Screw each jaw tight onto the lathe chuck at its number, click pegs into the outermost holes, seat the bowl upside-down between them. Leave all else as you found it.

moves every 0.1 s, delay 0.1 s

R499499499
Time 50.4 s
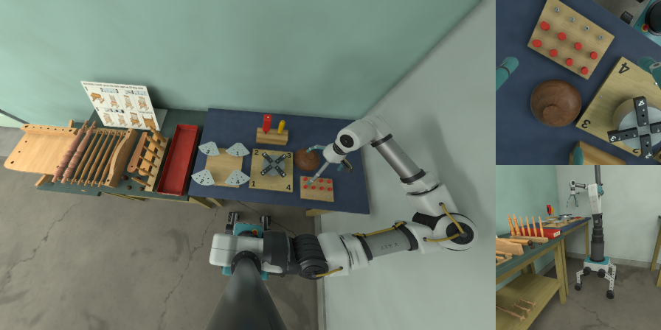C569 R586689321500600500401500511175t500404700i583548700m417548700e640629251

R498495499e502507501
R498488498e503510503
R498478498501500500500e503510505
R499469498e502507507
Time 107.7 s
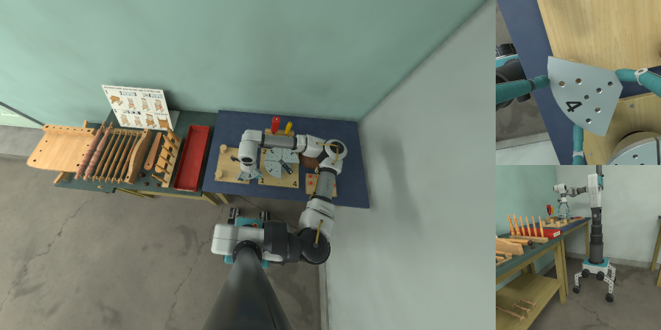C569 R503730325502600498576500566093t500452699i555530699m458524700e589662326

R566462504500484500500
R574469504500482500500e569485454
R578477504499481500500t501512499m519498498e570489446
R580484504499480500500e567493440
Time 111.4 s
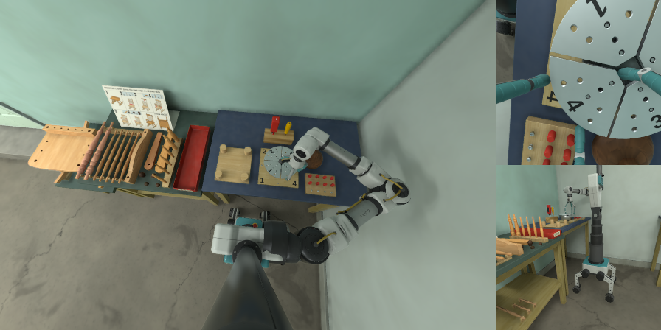C569 R561728329501600498540501592101t500449699i559534699m455529700e635659283

R498485500i507504500
R498480500i501501500m495502500
R498480500i498499500
Ri496498500m499500500
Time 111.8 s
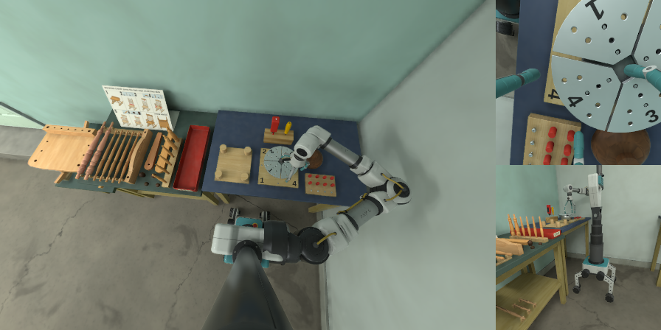C569 R561724329501600498540501592125t500435699i566538699m444533700e635658284

Ri496498500
Ri496498500
R499498499i496498500
Ri496498500
Ri497498500m499500500
Rt500495501i502501501m495502501
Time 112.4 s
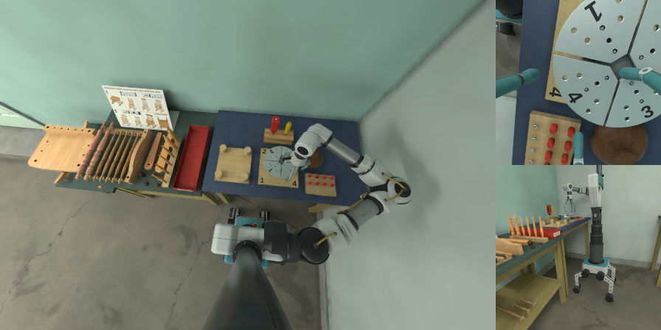C569 R561722329501600498540501592119t500434699i558534699m444533700e635657284

Rt500485501i512506501m487507501
Rt500476501i520511501m480512501
Rt500477499i520512499m480512499
Rt500486499i513508499m487508499
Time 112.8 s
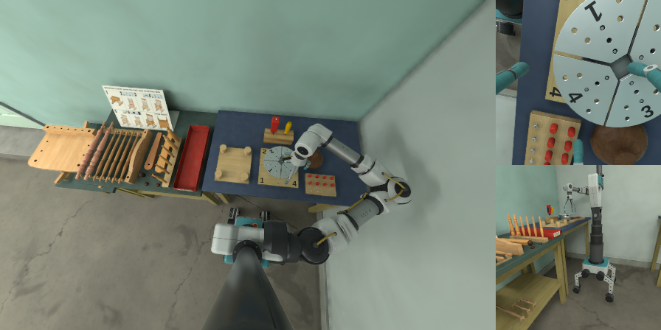C569 R561722329501600498540501592160t500413701i575543701m425543701e635657284

Rm495503499
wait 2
R500499498500502500500t500503500i497498500m502499500
R502498497500505500500t500508500i492495500m507496500
R506497494500511500500t500511500i490494500m509494500
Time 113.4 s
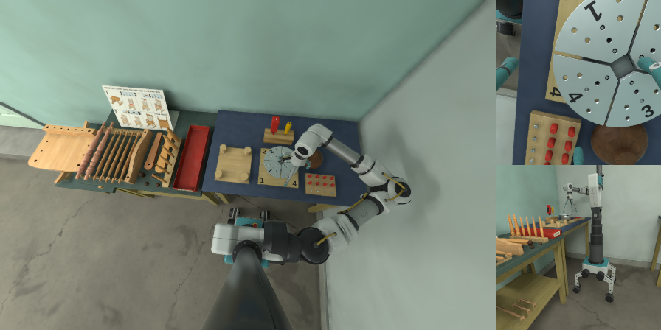C569 R561722329501600498541501591175t500406700i581547700m419547700e635657284

R510496492501516499500t500511500i490494500m509495500
R515496488501524499500t500511500i490495500m509495500
R519495486501529499500t500511500i491495500m509495500
R522496483500535499500t500511499i491495499m509495499
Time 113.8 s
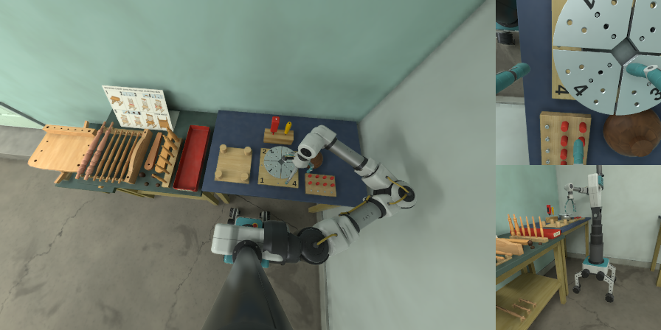C569 R565721327501600499557500582144t500422700i567539700m431540700e637657280

R525496481500539499500t500511500i491494500m509495500
R526498480500541499500t500511500i490494500m509494500
R527500480501542499500t500512500i489494500m510494500
R527502480501541499500t500511500i490494500m510494500
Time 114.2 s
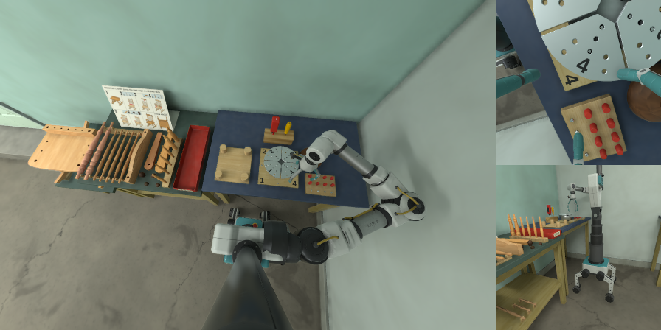C569 R573720321501600498585500552115t500437700i555532700m443533700e641656270

R527505480501541499500t500512500i490494500m510495500
R527508480500541499500t500512500i490494500m510494500
R527511480500541499500t500512499i490494500m510494500
R526515480501541499500t500512486i490494489m510494495
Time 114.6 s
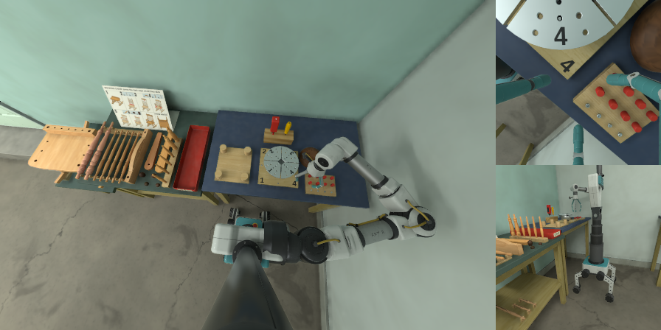C569 R582722315501600498600499510084t500453700i542524699m456525700e644656257

R526519481501540499500t500512476i490494479m510494484
R524526481501538499500t500512472i490494471m510494474
R523532483500535499500t500511483i491495480m510495475
R520540485500530499500t500510493i491495490m509495485
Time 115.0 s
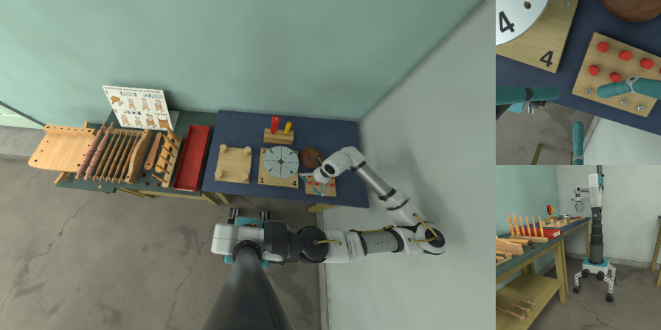C569 R590729310501600499594498467049t500470671i526515673m472516678e646656245

R516544487500524500500t500502498i498499497m508496494
R511543491501517500500t500503499i497498499m501499498
R506538493501511500500m501499499
R503529496t500505498i495497498m503498498
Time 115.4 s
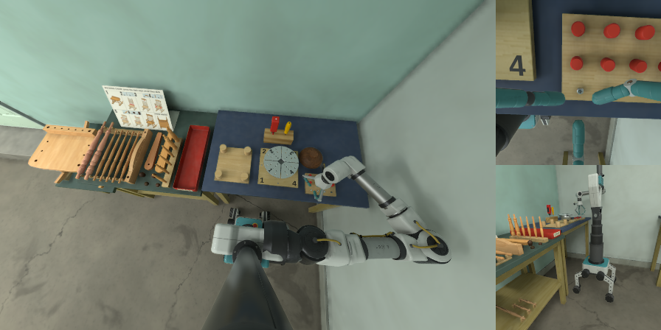C569 R595743306501600498583498444035t500477667i521512667m479512667e646656237

R500520498t500501500i498499500m502499500
R499511499t500502499i497499499m503499499
Rt500499501i501501501m500500501
hold
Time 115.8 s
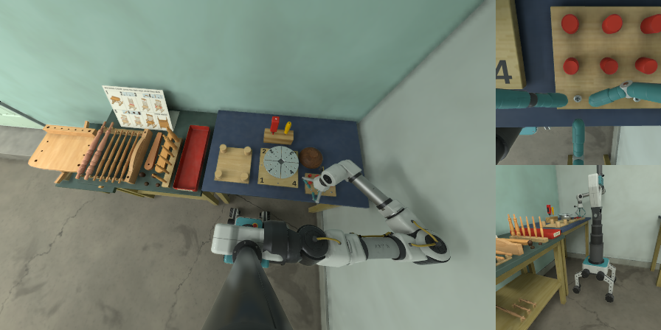C569 R596749306501600498581498441028t500480666i517510666m482511666e646656237

R499499499
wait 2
R499506500t500505500i496498500m504498500
R499513501
R499517500t500505500i496497500m504498500
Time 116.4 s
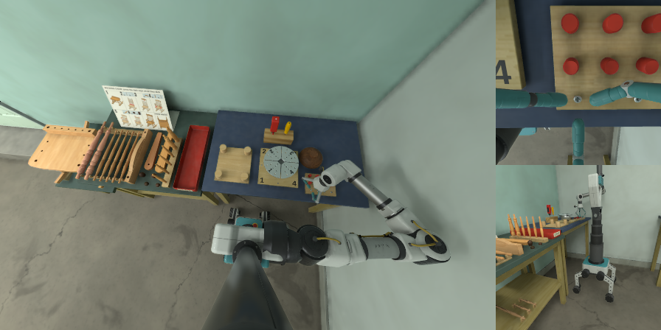C569 R596750306501600499581498441028t500480667i518511667m482510667e646657237

R499515500t500505500i496497500m504497500
R499509499t500505500i496498500m504497500
Rt500505500i496498500m504498500
Rt500505500i496498500m504498500
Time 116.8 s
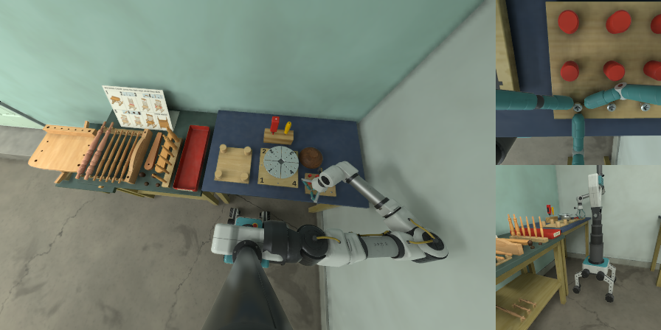C569 R596755306501600498581498441014t500487667i512507667m488507667e646658239

Ri496498500m504498500
R499500499t500498500i496498500m504498500
Rt500501500i499499499m502499499
hold
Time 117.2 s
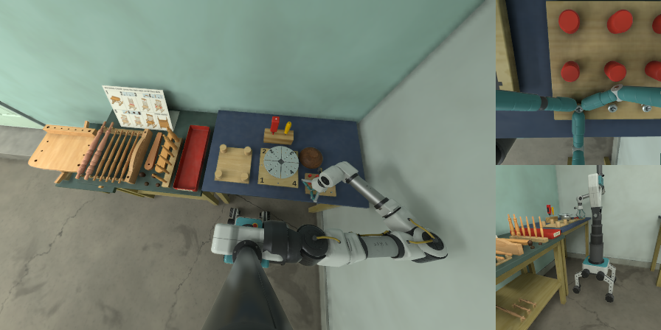C569 R596755306501600499581498441007t500491667i509506668m491505668e646658239

Rm501500499
Rm501499499
hold
R499498499
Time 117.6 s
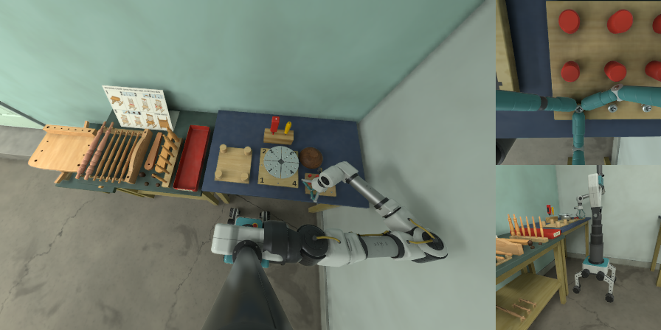C569 R596755306501600499581498441008t500491667i510506667m491505668e646658239

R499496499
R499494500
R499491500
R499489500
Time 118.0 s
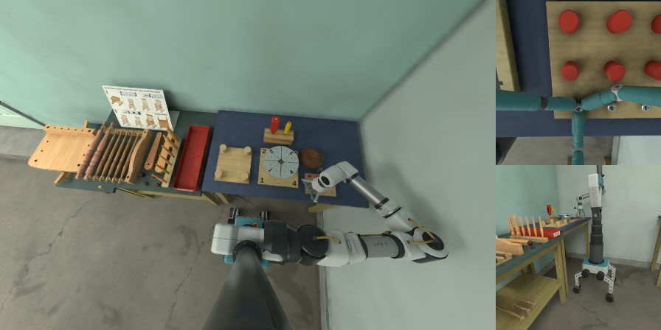C569 R596754306501600499581498441008t500490668i510505667m491505667e646658238

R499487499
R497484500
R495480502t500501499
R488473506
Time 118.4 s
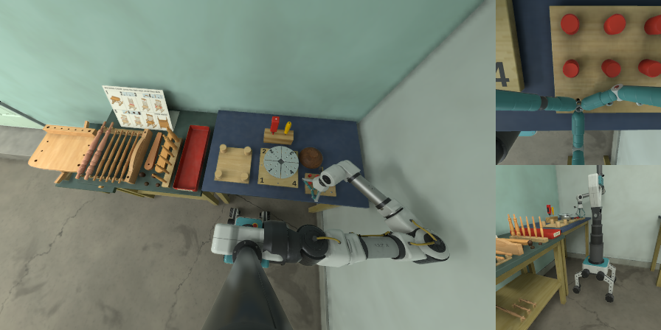C569 R596750306501600499581498441007t500491667i509505667m491505667e646657238

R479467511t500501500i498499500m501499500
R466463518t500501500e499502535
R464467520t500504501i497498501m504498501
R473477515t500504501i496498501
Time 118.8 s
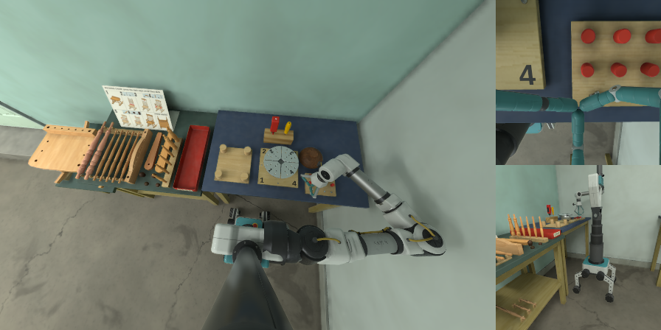C569 R589741310501600499581499441003t500493667i507504667m493504667e646657243

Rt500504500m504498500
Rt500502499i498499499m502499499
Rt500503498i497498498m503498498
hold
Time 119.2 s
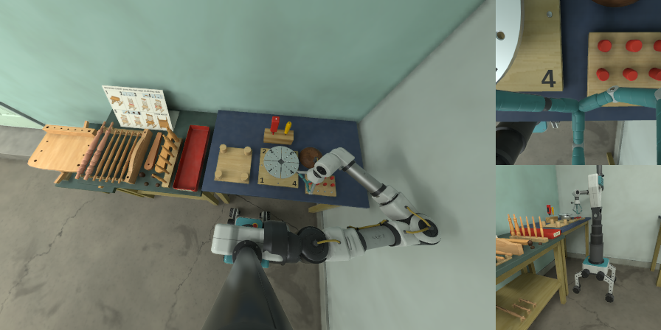C569 R584736313501600499581498441000t500495668i506504668m495503668e645657251

R500499499500501500500
R503498497500504500500
R508497495501510500500
R516497492501519500500
R524496489501527500500
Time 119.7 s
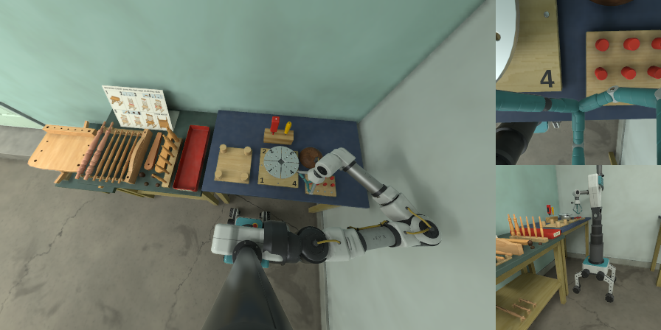C569 R585736312501600499579498438000t500495668i505503668m495503668e645657249

R529496487501533500500
R529497487501533500500
R523499489501527500500
R516500492501519500500
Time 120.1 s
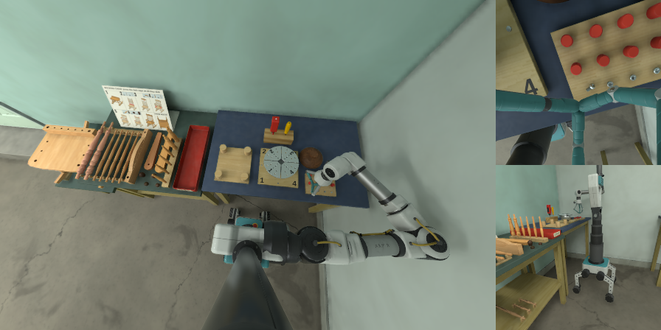C569 R594736309500600500556499417000t500495668i505504668m495503668e646655239

hold
R503500497500505500500
hold
hold
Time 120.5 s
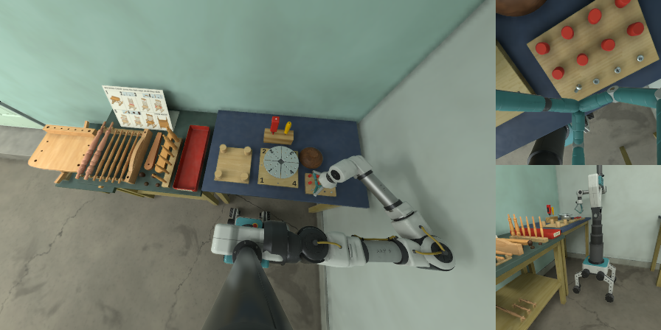C569 R598736307500600500541500409000t500495668i505504668m495503668e646654233

hold
Rt500501500i498499500m502499500
Rt500489513i509505513m491505513
Rt500456530i536520530m464521530
Rt500431530i559534530m441534530
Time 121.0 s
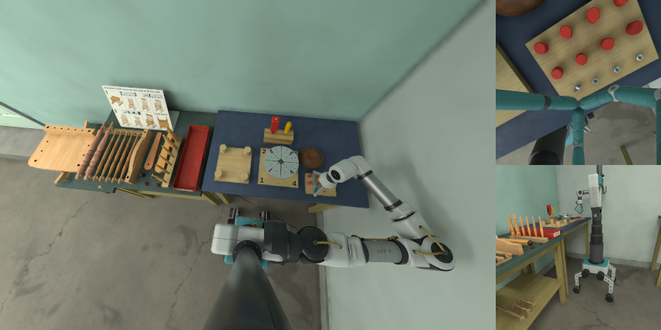C569 R598736307500600500541500409013t500487678i511507677m489506678e646654233

Rt500431515i564537515m436537515
Ri540523501m460523501
Rt500483498i518510497m482511497
Rt500492498m495503498
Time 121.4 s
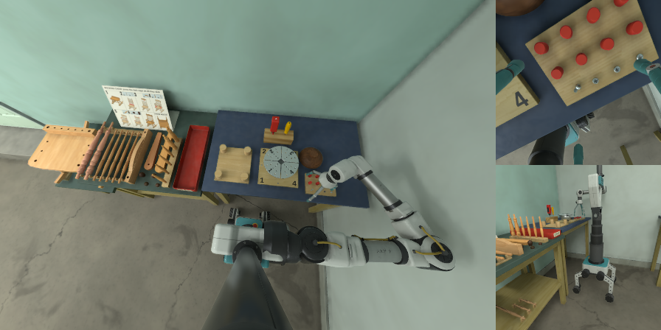C569 R598736307500600500541500409171t500410701i580546700m420546701e646654233

hold
Rt500503500i497498500m503498500
R499499500500501500500t500511500i492495500m508495500
R499499500500504500500t500512500i490494500m510494500
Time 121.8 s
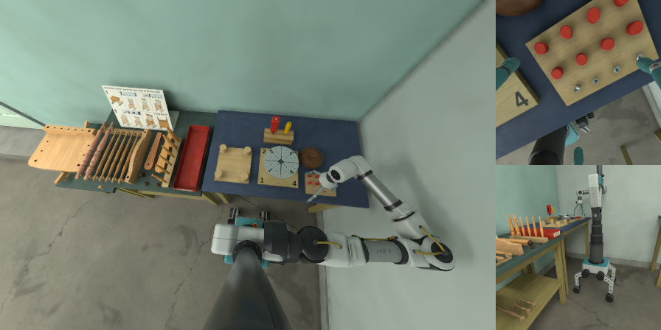C569 R598736307500600500541500409173t500408700i580546700m419547700e646654233

R499499500500507500500t500511500i491495500m510494500
R498499499500511500500t500511500i490495500m510494500
R498500499500515500500t500511500i491495500m510494500
R498500499500520500500t500511500i491495500m510494500
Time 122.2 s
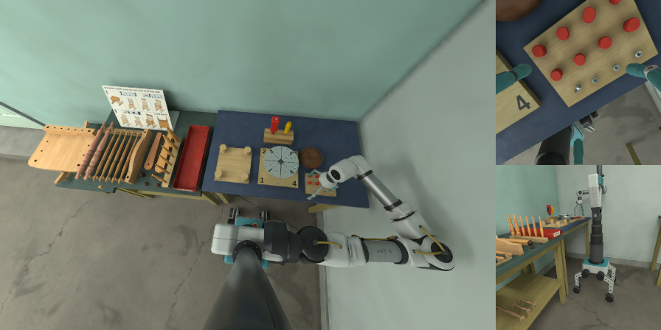C569 R598736307500600500533500406141t500424700i567539700m433539700e646654233

R499500499500525500500t500511500i491495500m510494500
R499500499500529500500t500511500i491495500m510494500
R499501499500532500500t500511500i491494500m510494500
R499501499500533499500t500511500i490494500m510494500
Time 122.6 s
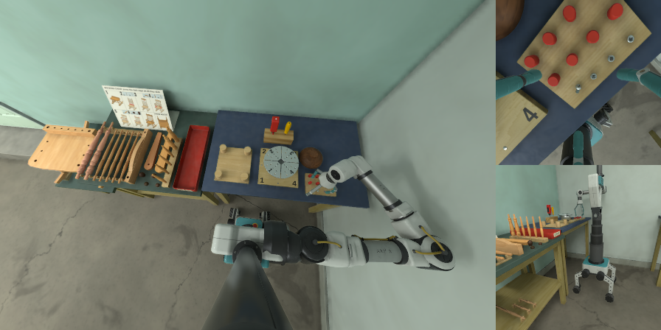C569 R598737307500600500507500400112t500439700i555532700m446531700e646654233

R499501500500534499500t500511500i490494500m510494500
R499501500500535499500t500512500i490495500m510494500
R499501499500536500500t500512500i490494500m510494500
R499501499501536500500t500512500i490494500m510494500
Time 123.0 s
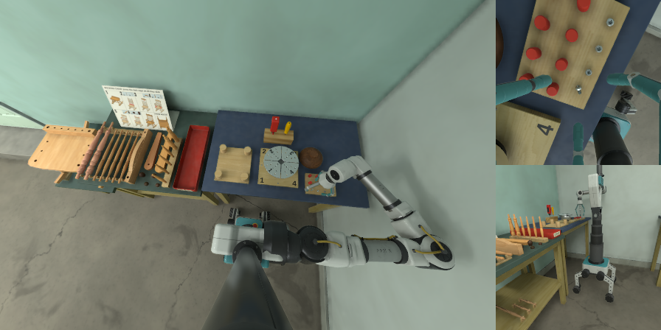C569 R598737307500600500470500405082t500454700i543525700m459523700e646654234

R499501499500535500500t500512500i490494500m511494500
R498501499500535500500t500512500i489494500m511494500
R498501499500534500500t500513500i489494500m511494500
R499501499500532500500t500513500i489494500m511494500
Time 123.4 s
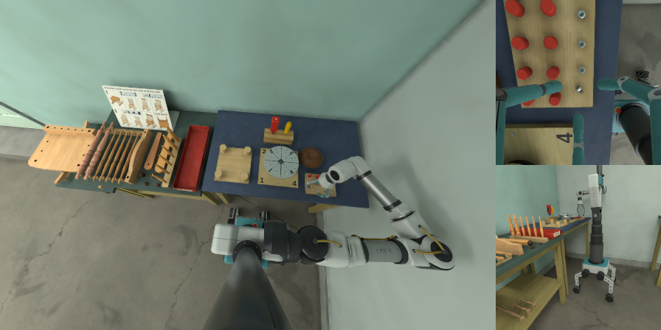C569 R598738307500600500436500423051t500470700i530517700m473516700e646654234

R499501499500529500500t500506500i489494500m509495500
R499500500500525500500t500504500i495497500m505497500
R499500500500520500500m501499500
R499500500500516499500i498499500m501500500
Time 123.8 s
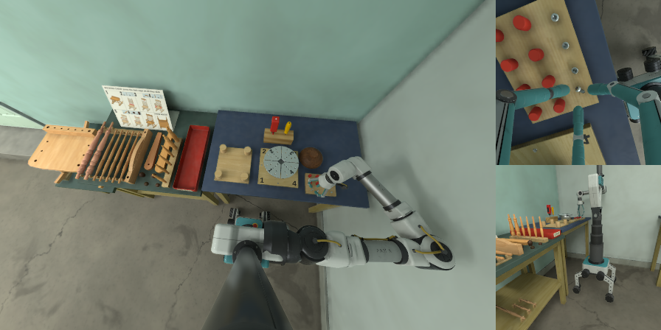C569 R598739307500600500416500446028t500480700i519511700m483510700e646654234

R499500499500511499500
R498499499500507500500
R498499499500504500500
Rm500499500
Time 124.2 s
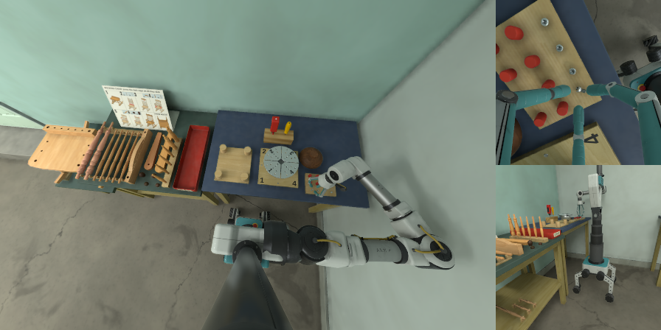C569 R598739307500600500410500457026t500481700i517510700m483510700e646655234

hold
hold
R499504499500498500500
R499509499500497500500
R499514499
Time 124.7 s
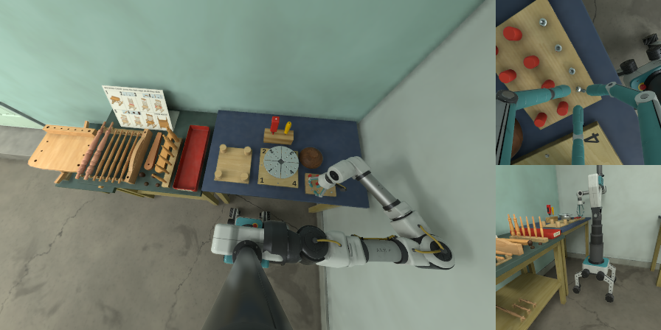C569 R598739307500600500409500458026t500481700i517510700m483509700e646655234

R499516499
R499515499
R499513499
R499509499
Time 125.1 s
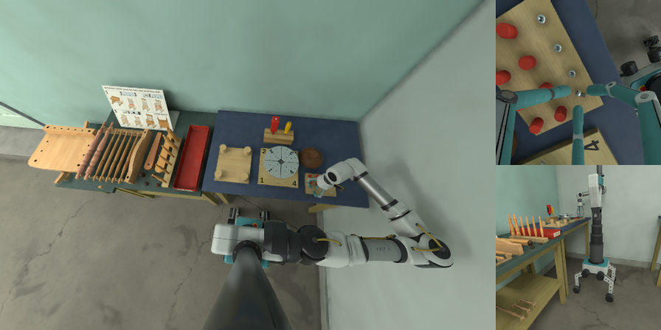C569 R598744307500600500410500456026t500481700i517510700m483509700e646655235

R498505499
R498502499
hold
hold
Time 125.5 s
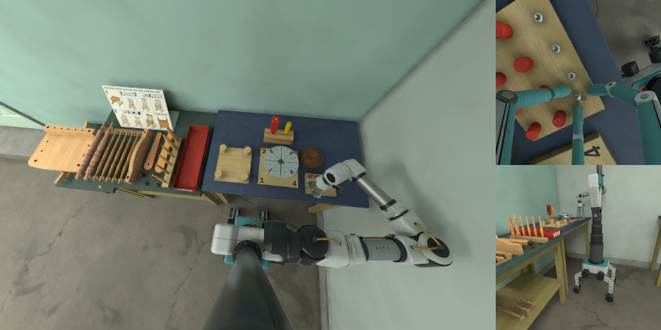C569 R598747307500600500410500456025t500481700i517510700m483509700e646656235

Rt500504500i497498500m503499500
Rt500506500i495497500m505498500
hold
Rt500506500i495497500m505498500
Rt500506500i495497500m504497500
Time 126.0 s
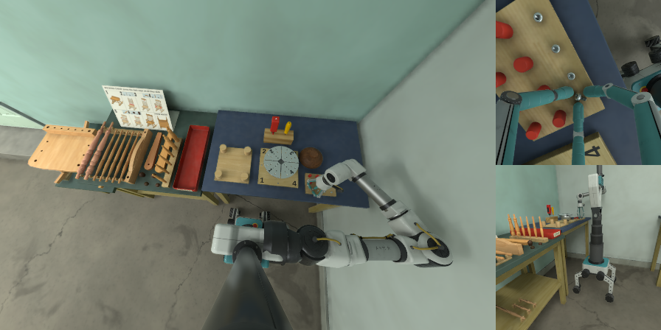C569 R598747307500600500410500456016t500486700i513507700m488507700e646656235

Rt500501500i495497500m504497500
R498501499500499500500t500500499i495497500m504497500
Ri495497500m505498500
Ri495497500m505498500
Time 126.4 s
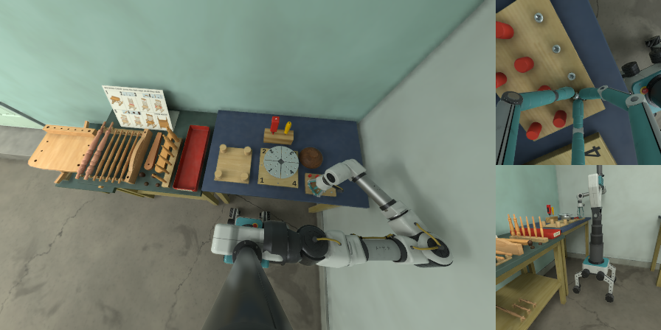C569 R598747307500600500410500456007t500487700i507503700m492504700e646656235

Rt500502500i497499499m503499499
Rt500506498i492497496m508497496
Rt500506498
Ri492496497
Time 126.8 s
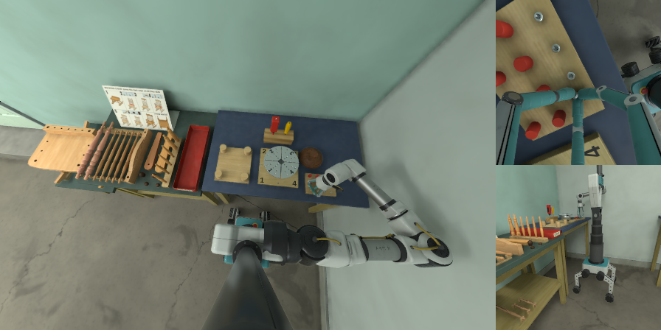C569 R598747307500600500411500455003t500489699i506502699m494503699e646656235

hold
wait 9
R499498499
R499496499
R499493499
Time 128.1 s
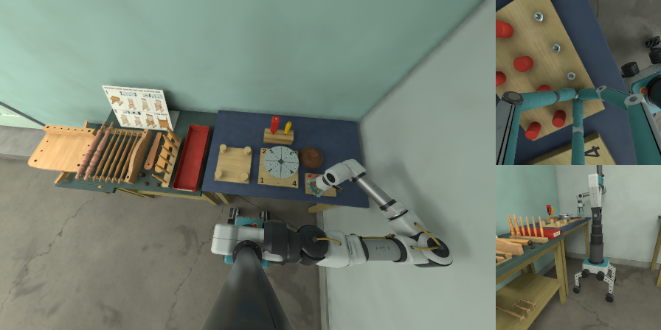C569 R598747307500600500411500455003t500489699i506502699m494503699e646656235

R499490499
R498486499
R498483499
R499482499
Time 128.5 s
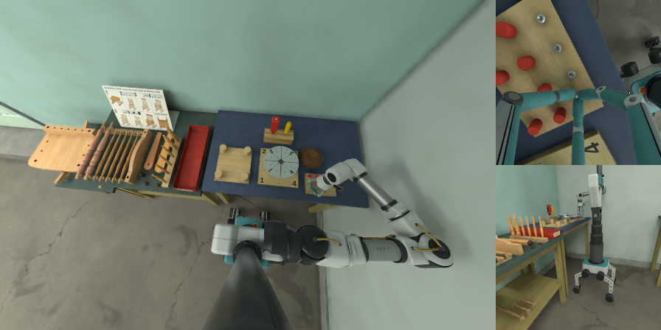C569 R598744307500600500411500455002t500489699i505502699m495503699e646655235

R499483500
R499488500
hold
hold
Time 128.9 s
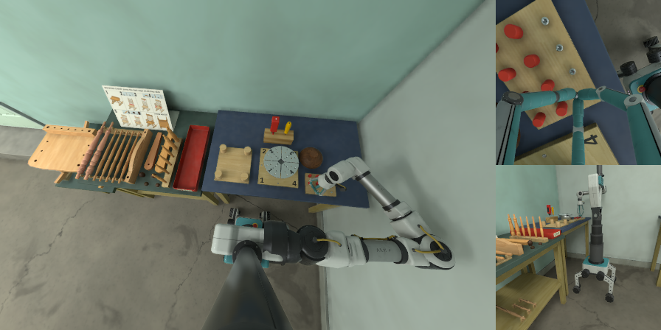C569 R598739307500600500411500455002t500489699i505502699m495503699e646655234

hold
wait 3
Rt500505498m506497498
R498498500
hold
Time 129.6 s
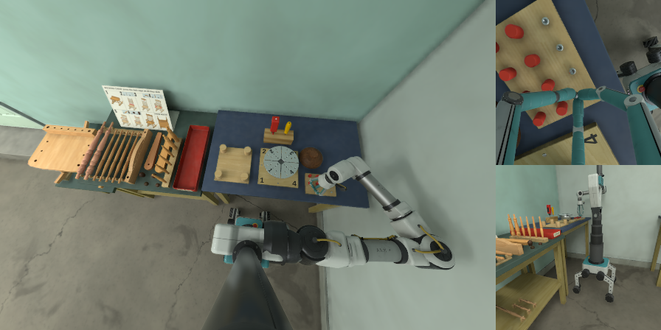C569 R598739307500600500411500455002t500489699i505502699m495503699e646654234

hold
hold
R499494499
R498487499
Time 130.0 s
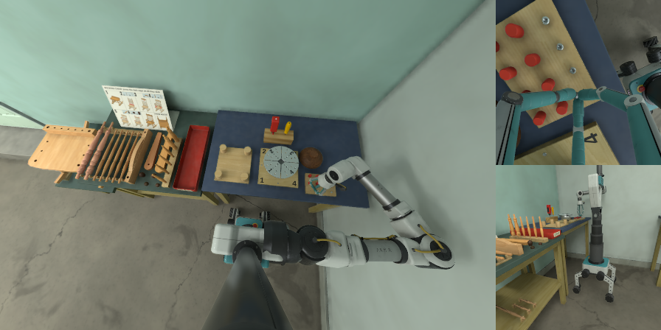C569 R598739307500600500411500455002t500489698i505503699m495503699e646655234

R497476502501496502500
R494467505503491504500
R490463510505483507500
R485463515508476509500
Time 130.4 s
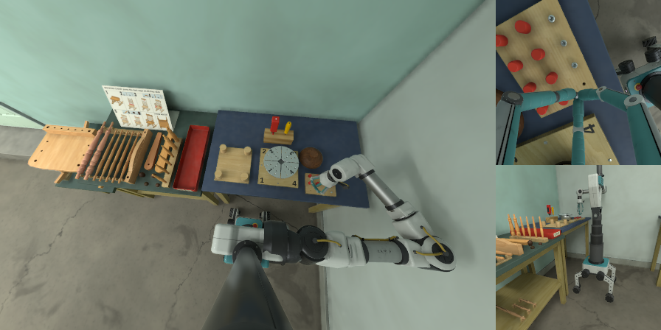C569 R597732309498600501413499451002t500489698i505503699m495503699e646654233

R482467519511470511500
R481471522513466512500
R480476523515464511500
R479479524517464511500
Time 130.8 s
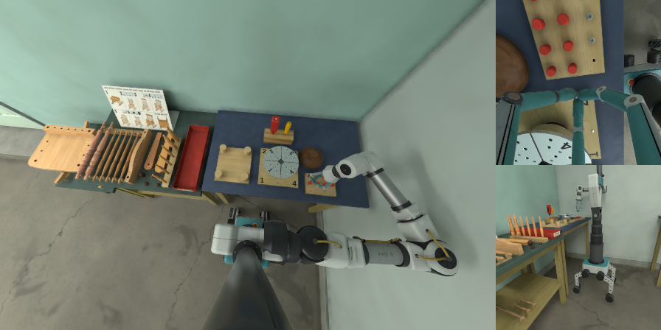C569 R591722315484598509433497425002t500489698i505503699m495503699e646653231

R479483524519464510500
R479485524520465509500
R479488523522465508500
R478490524524466508500
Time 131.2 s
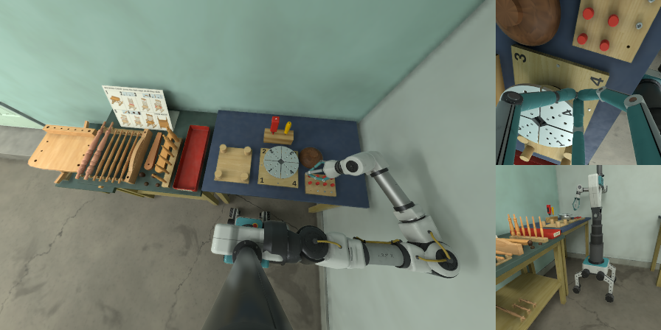C569 R584716324468593519467508406002t500489698i505503699m495503699e646652230

R478492524525467507500
R478493524527468506500i493494497m505497499
R479494524528469505500
R479496525530469504500
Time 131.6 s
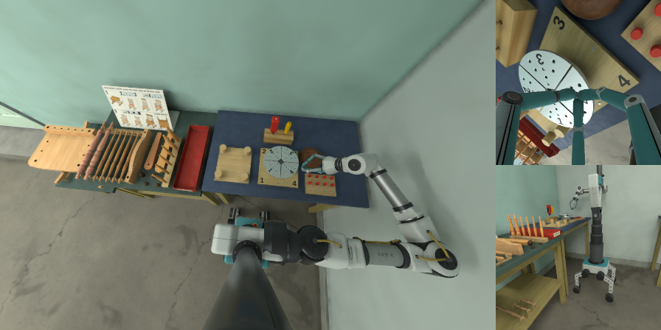C569 R576714332453583528500532405002t500489698i505503699m495503699e645653230

R478498525531471503500
R478500525532472502500
R477503525533473502500
R478505525534475501500
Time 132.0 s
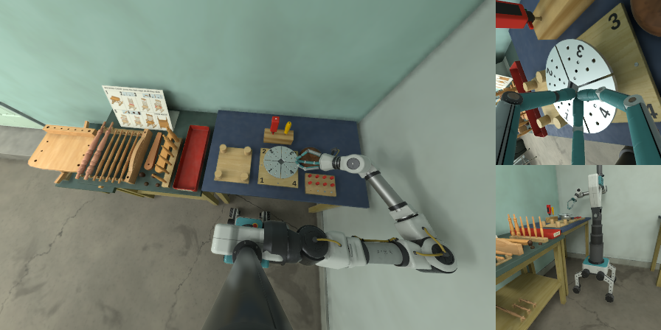C569 R568712341439571536526561425001t500489698i504502699m495503699e646654231

R479508524534477501500
R480512521533480500500
R484518517527485500500
R488523513520490499500i495494497m505497498
